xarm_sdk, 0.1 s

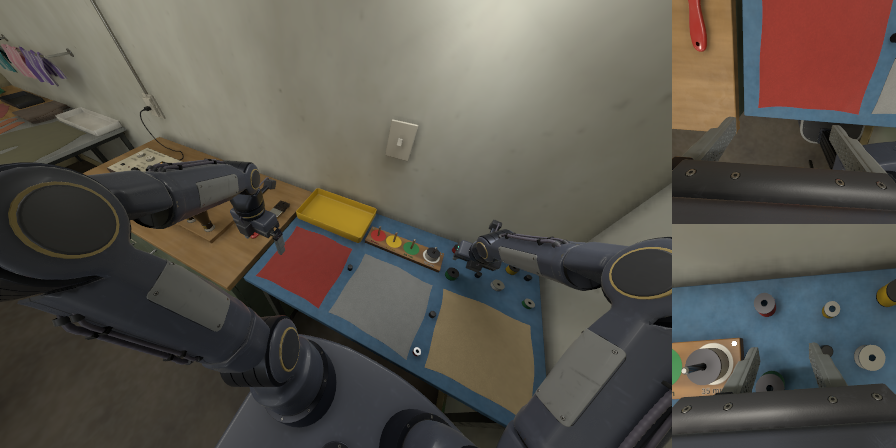R 596 -161 896, 42 0 -91, 1 -100 0, 57. L 282 396 1027, 0 0 -100, 0 -100 0, 110. Base. Camera 41 37 1541, 58 31 -76, 47 -88 0
right.set_servo_cartesian([596.2, -161.3, 895.9, 179.7, -25.1, 0.5])
right.set_gripper_position(440)
left.set_servo_cartesian([281.9, 395.8, 1026.7, 179.9, 0.1, 0.0])
left.set_gripper_position(850)
base.move(0.0, 0.0, 0.0)

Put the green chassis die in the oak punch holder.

right.set_servo_cartesian([593.0, -159.1, 895.6, 179.9, -24.9, 0.4])
left.set_servo_cartesian([281.9, 395.7, 1026.8, 179.9, 0.1, 0.0])
base.move(0.1, 0.1, 0.0)
